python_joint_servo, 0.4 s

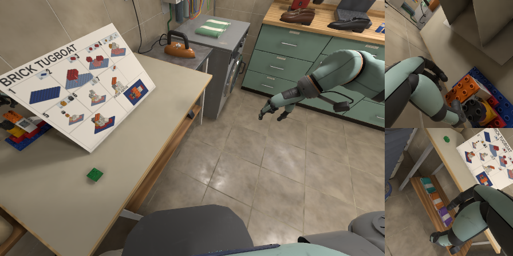R joints 40 91 -34 112 -79 75 104, 398 -300 1024, 0 0 -100, 17 98 0, 32, tips 12 9 104, 13 69 105, 5 37 62. L joints 55 72 -28 35 130 -96 -33, 524 592 1009, -6 1 -100, -84 53 6, 25, tips 13 -13 91, 13 -64 92, 5 -37 58. Torso joints 275. Base. Camera 118 -8 1394, 58 -7 -81, -11 -99 1
right.servo_j([0.693, 1.583, -0.592, 1.953, -1.373, 1.311, 1.815])
right.gripper.move(0.032)
right.move_thumb(0.012, 0.009, 0.104)
right.move_index(0.013, 0.069, 0.105)
right.move_middle(0.005, 0.037, 0.062)
left.servo_j([0.966, 1.258, -0.489, 0.619, 2.262, -1.675, -0.569])
left.gripper.move(0.025)
left.move_thumb(0.013, -0.013, 0.091)
left.move_index(0.013, -0.064, 0.092)
left.move_middle(0.005, -0.037, 0.058)
torso.move(0.275)
base.move(0.000, 0.000, 0.000)

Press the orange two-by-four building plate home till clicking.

right.servo_j([0.696, 1.581, -0.593, 1.952, -1.376, 1.313, 1.816])
right.gripper.move(0.031)
right.move_thumb(0.012, 0.008, 0.104)
left.servo_j([0.889, 1.300, -0.442, 0.714, 2.290, -1.610, -0.580])
left.move_index(0.013, -0.065, 0.092)
left.move_middle(0.005, -0.037, 0.061)
